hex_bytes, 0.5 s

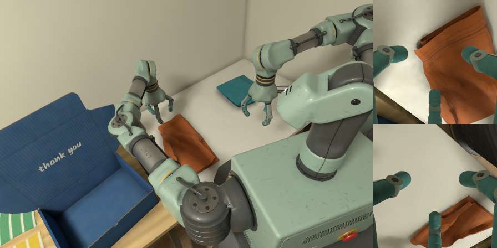R 205 606 622, 0 100 0, -74 0 -68, 68, tips 0 -42 147, 36 21 147, -36 21 147. L -194 691 766, 7 100 2, 84 -7 53, 74, tips 0 45 146, 39 -23 147, -39 -23 146. Base. Camera 785, -8 71 70, 99 11 0

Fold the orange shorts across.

8007FB80080080080085B80080080080080080080080080082B9009078767D850F78A800800800800800800800800800800800800
